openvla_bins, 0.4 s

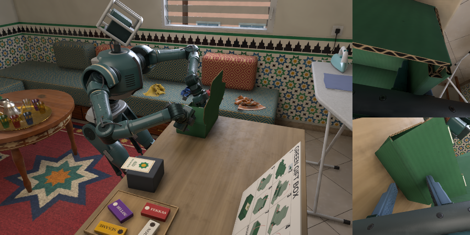R 68 28 1308, 32 24 91, 48 -88 7, 57. L 182 -29 1541, 47 85 24, 39 -44 81, 13. Base. Camera 725, -2 -88 -47

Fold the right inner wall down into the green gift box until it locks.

135 120 140 76 108 118 133 128 128 128 128 128 128 31 128 128 128
